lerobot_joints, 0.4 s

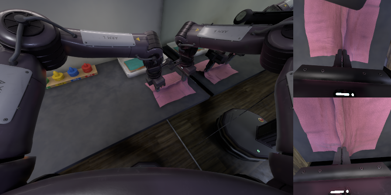R joints 112 18 -128 66 -74 20 18, 627 -229 39, 9 -19 -98, 89 46 0, 2. L joints 110 5 -114 79 -59 21 106, 541 -62 40, 10 -19 -98, -89 -46 0, 2. Torso joints 609. Base. Head 0 52. Camera 132 -1 492, 61 0 -79, 0 -100 0
{"right_j1.pos": 111.9, "right_j2.pos": 18.2, "right_j3.pos": -128.4, "right_j4.pos": 66.1, "right_j5.pos": -73.7, "right_j6.pos": 19.5, "right_j7.pos": 17.6, "right_grip.pos": 2, "left_j1.pos": 110.2, "left_j2.pos": 4.9, "left_j3.pos": -113.8, "left_j4.pos": 79.3, "left_j5.pos": -59.0, "left_j6.pos": 20.7, "left_j7.pos": 106.0, "left_grip.pos": 2, "t1.pos": 608.5, "forward.pos": 0.0, "left.pos": 0.0, "turn_left.pos": 0.0, "pan.pos": 0.1, "tilt.pos": 52.1}

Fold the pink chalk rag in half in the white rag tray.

{"right_j1.pos": 116.3, "right_j2.pos": 17.4, "right_j3.pos": -127.2, "right_j4.pos": 65.5, "right_j5.pos": -78.4, "right_j6.pos": 22.5, "right_j7.pos": 15.5, "right_grip.pos": 1, "left_j1.pos": 115.0, "left_j2.pos": 6.0, "left_j3.pos": -111.5, "left_j4.pos": 79.9, "left_j5.pos": -62.8, "left_j6.pos": 24.8, "left_j7.pos": 105.7, "left_grip.pos": 0, "t1.pos": 608.4, "forward.pos": 0.0, "left.pos": 0.0, "turn_left.pos": 0.0, "pan.pos": -0.1, "tilt.pos": 52.0}
